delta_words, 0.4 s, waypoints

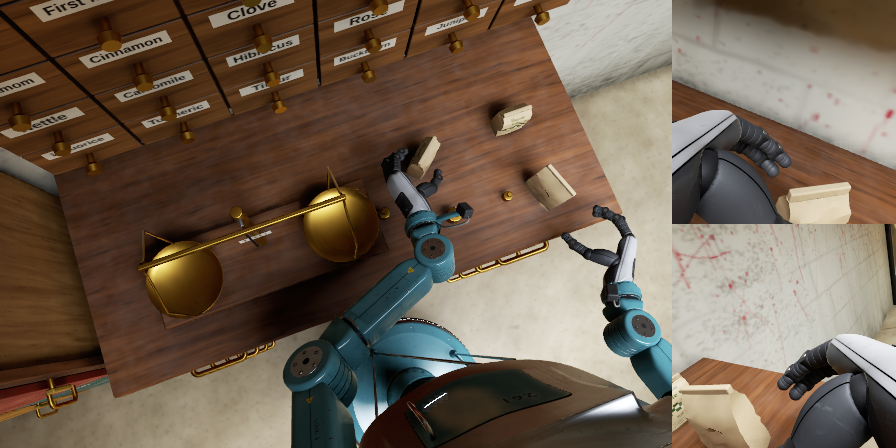R 486 997 182, -53 49 69, 79 0 61, 67, tips 15 6 125, 21 88 126, 4 89 125. L 168 993 303, 42 57 71, 86 0 -51, 63, tips 15 -8 125, 21 -86 126, 4 -87 125. Camera 1081, 0 98 18, 100 0 0

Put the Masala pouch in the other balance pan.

R left 20 down 13 away 55 tipnear 1 open 1t500499500i500501500m500499500 L right 12 down 28 away 23 tipaway 0 open 3t500502500i500499500m500500500
